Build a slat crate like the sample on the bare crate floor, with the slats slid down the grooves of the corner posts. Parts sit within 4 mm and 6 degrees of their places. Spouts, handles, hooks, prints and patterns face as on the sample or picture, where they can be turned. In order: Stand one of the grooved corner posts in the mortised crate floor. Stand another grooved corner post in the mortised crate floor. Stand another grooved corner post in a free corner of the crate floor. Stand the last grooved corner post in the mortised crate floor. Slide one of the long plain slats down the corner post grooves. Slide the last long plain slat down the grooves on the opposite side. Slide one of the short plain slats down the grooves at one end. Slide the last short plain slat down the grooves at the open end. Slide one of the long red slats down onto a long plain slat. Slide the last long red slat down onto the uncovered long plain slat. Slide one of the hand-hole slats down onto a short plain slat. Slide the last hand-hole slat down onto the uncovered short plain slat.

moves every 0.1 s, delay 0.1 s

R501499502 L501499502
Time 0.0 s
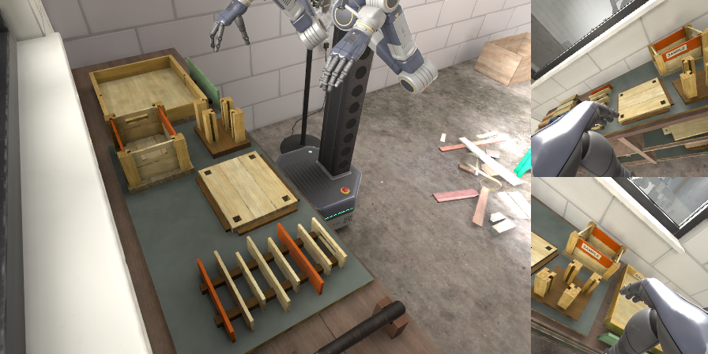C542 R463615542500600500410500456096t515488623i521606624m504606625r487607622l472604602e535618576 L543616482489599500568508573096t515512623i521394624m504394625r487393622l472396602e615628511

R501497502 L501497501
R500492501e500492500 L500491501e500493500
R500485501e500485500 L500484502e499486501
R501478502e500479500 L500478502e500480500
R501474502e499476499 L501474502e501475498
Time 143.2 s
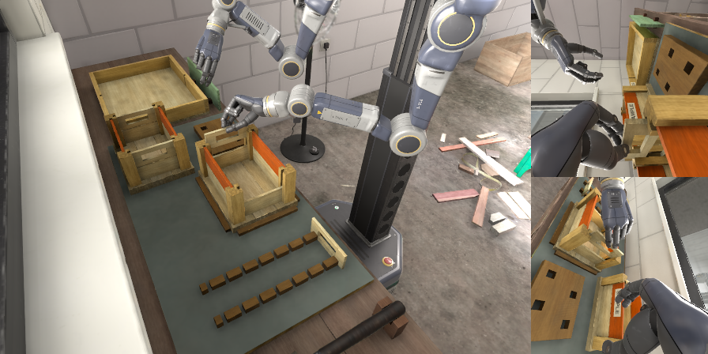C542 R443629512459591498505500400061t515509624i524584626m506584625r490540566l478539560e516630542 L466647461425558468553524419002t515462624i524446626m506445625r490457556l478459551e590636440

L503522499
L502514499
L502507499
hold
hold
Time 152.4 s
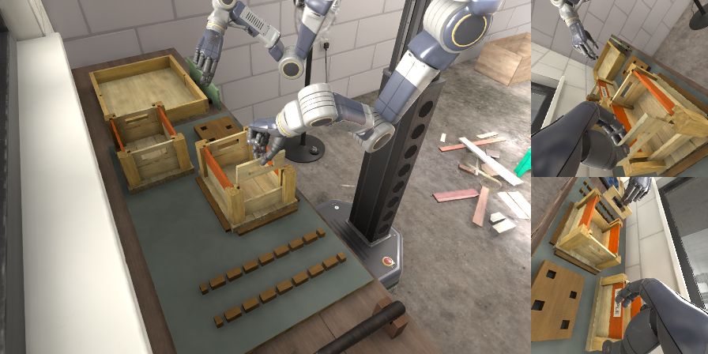C542 R443629512459591498505500400061t515509624i524584626m506584625r490540566l478539560e516630542 L492634413467593485548503412003t515463624i523444625m507445625r490458556l478458551e563629437

L502503499
L502504500499501500500
L502504500t500487496m499508496r500499500
L501504500
L501504500
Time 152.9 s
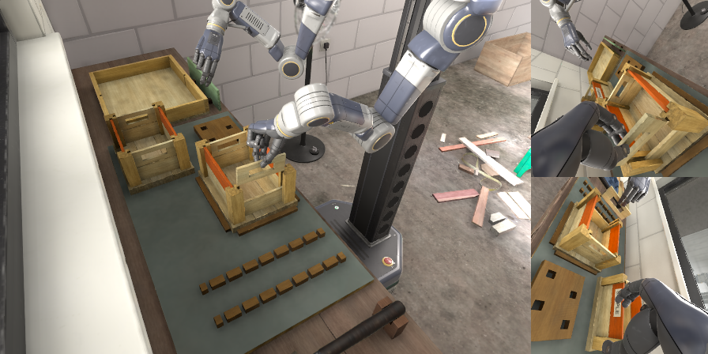C542 R443629512459591498505500400061t515509624i524584626m506584625r490540566l478539560e516630542 L492636413467593483545499411003t515463624i523444625m506445625r490458556l478458551e564630437

L502504500
L502504500
L503503501
L502502501
L501502500500500499500
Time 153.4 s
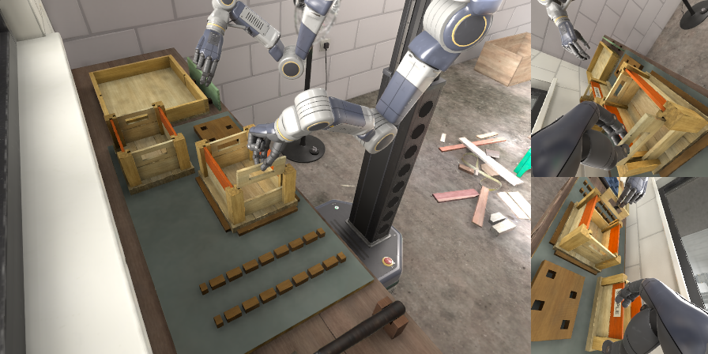C542 R443629512459591498505500400061t515509624i524584626m506584625r490540566l478539560e516630542 L493638414468593483545499411003t515463624i523444625m506445625r490457556l478458551e566630438

L500503499501500498500
L500502499501500498500
hold
hold
hold
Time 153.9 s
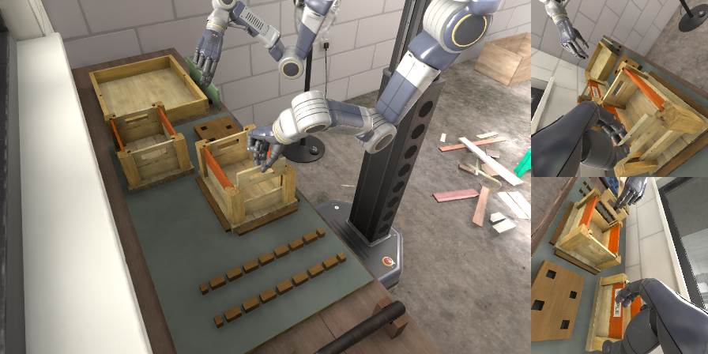C542 R443629512459591498505500400061t515509624i524584626m506584625r490540566l478539560e516630542 L492640413470594484545499411003t515463624i523444625m506445625r490457556l478458551e565630437

hold
hold
L501500500
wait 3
L501508500500500499500
L500517500501500498500
L500524500501500498500
L500527500500500498500
L501522500
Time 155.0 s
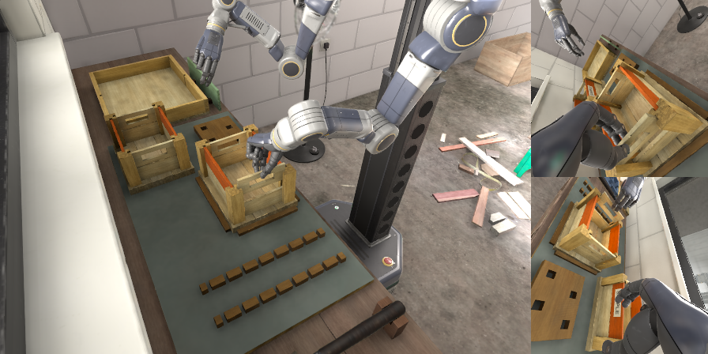C542 R443629512459591498505500400061t515509624i524584626m506584625r490540566l478539560e516630542 L492648413473595485545498411003t515463624i523444625m506445625r490457556l478458551e568631438

L501514500
L501507500500500500500t499488496
hold
hold
hold
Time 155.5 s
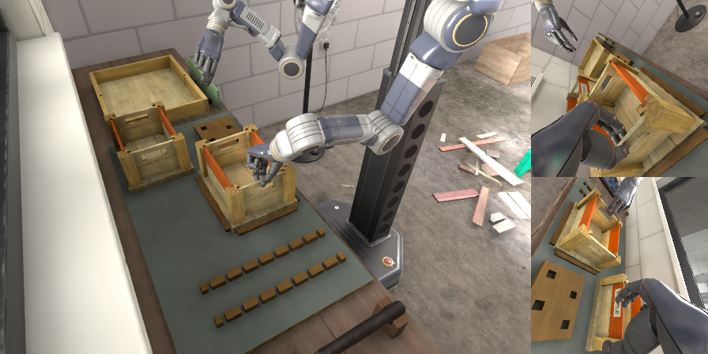C542 R444628513459591498505500400061t515509624i524584626m506584625r490540566l478539560e516630542 L492653414473595484545498411003t514463624i523444625m506445625r490457556l478458551e569632438

hold
Lt500493498i500503499m500504498
L501501499t500499500i500501500m500501500
Lt500501500i500499500m500499500
Lt500502500i500497500m500497500
L502500500t500503500i500496500m500496500
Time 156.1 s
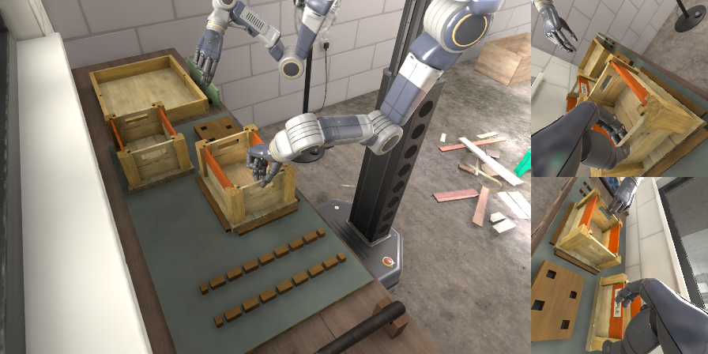C542 R443629512459591498505500400061t515509624i524584626m506584625r490540566l478539560e516630542 L492653414474595484545498411006t515465625i523444625m506445625r490457556l478458551e569632438

L502496500t500507499i500492500m500492500r500501502l500501501
L501487500t500514499i500485500m500485500l500502504
L502477499t500521500i500479500m500478501r500502506l500501503e487495501
L506467493500498500500t500520500i500480500m500480500r500501504l501501505
L512462485499495501500m500487500
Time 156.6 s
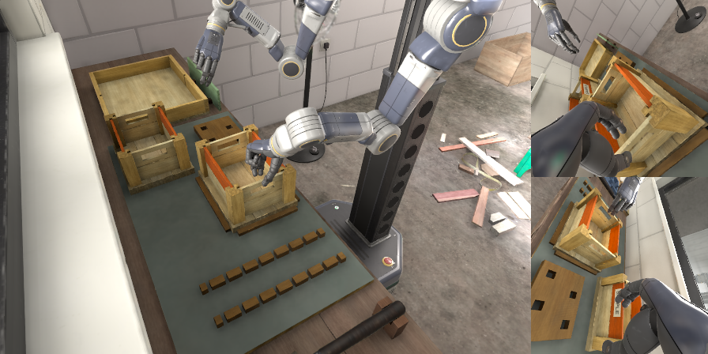C542 R443628512459591498505500400061t515509624i524584626m506584625r490540566l478539560e516630542 L492646413474595484545498411042t514482624i523424626m506425625r490459560l478460554e565630437

L522472473499491502500r500500502l500500503
L529485463499487502500r500500502l500500502
L532491458499486502500t501500500r500500502
L532491457499486503500r500500502l501500501
L532491458498486503500r500500502l501500501e500499492
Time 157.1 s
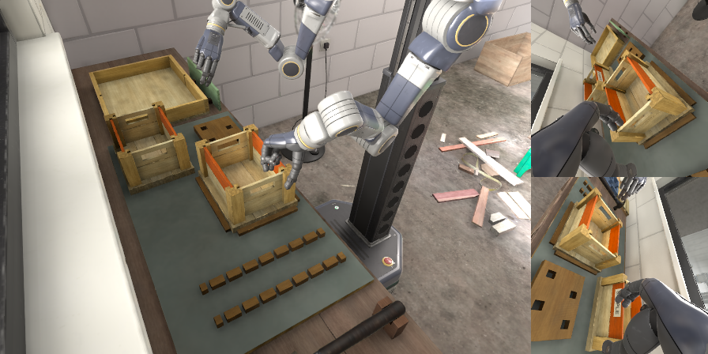C542 R443628512459591498505500400061t515509624i524584626m506584625r490540566l478539560e516630542 L506634395474594477563499422060t515491624i523416625m506416625r490459564l478460558e566630433

L531492459498486502500
L530492460498486502500l500501501
L529492462498487502500r500501501
L524493469499490502500
L517495479499493501500
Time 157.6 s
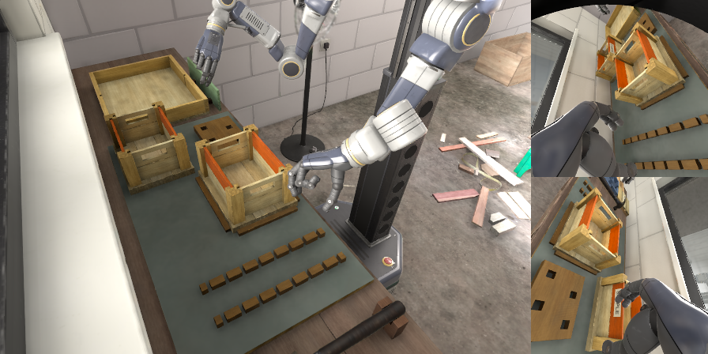C542 R443629512459591498505500400061t515509624i524584626m506584625r490540566l478539560e516630542 L523630373476592468581500441060t515491624i523416625m506416625r490460566l478461559e565629426

L509498490499496500500
hold
hold
hold
hold
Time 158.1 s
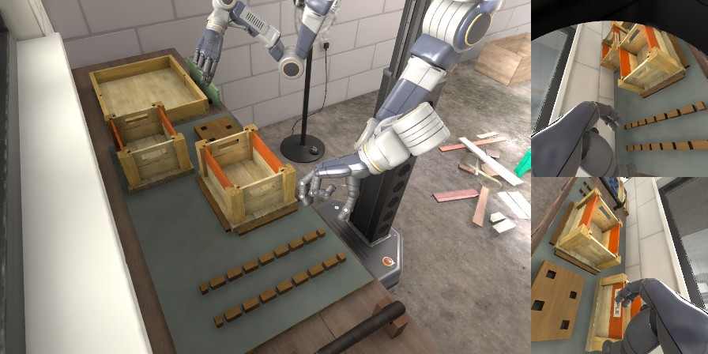C542 R443629512459591498505500400061t515509624i524584626m506584625r490540566l478539560e516630542 L526629369478591466583500445060t515491624i523416625m506416625r490460566l478461559e565629425

hold
hold
hold
hold
hold
